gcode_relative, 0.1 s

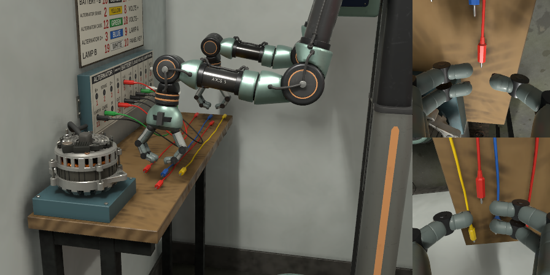R 456 -279 60, 1 -15 -99, 100 -5 2, 17, tips 0 -18 129, 12 17 130, -12 17 130. L 468 329 65, 8 14 -99, -100 5 -8, 18, tips 0 18 129, 12 -17 131, -12 -17 130. Base. Camera 114 1461 501, 20 -93 -30, -98 -21 1

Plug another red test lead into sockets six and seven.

T1 G91 G1 X0.0 Y0.0 Z0.0 A0.0 B0.0 C0.0 S17.7
T2 G91 G1 X-0.1 Y0.5 Z-0.8 A0.0 B0.0 C0.0 S17.8
